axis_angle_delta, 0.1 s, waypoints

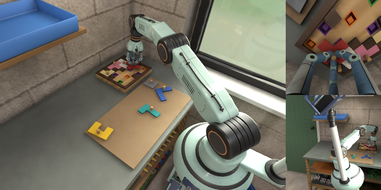R -408 -605 66, 2 -4 -100, 18 -98 4, 8, tips 0 -11 146, 10 6 146, -11 7 146. Base. Camera 430 -88 737, -64 -33 -69, -51 86 7

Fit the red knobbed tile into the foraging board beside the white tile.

position: 0.1 0.3 -0.6; rotation: -0.70 0.00 -0.71 0.2; gripper: 0.0; thumb: 0.0 1.4 -0.8; index: -1.8 -1.0 -1.2; middle: 1.8 -1.0 -1.1
base: 0.0 0.0 0.0
